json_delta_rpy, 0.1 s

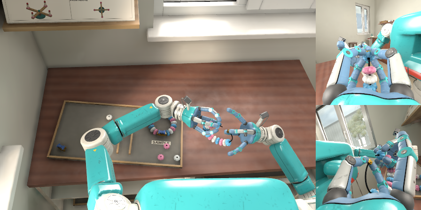R 343 -104 224, -16 89 42, 38 45 -81, 6, tips 0 -8 122, 76 0 122, 0 11 123, -76 0 122. L 370 -61 229, -52 -82 23, -52 52 67, 22, tips 0 18 123, 17 0 122, 0 -18 122, -18 0 123. Base. Camera -138 196 1080, 57 -5 -82, -3 -100 4

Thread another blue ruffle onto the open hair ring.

{"right": {"grip": 0.00}, "left": {"position": {"x": 0.7, "y": -0.2, "z": -0.3}, "rotation": {"roll": -0.3, "pitch": 0.2, "yaw": 0.0}, "grip": 0.06}}
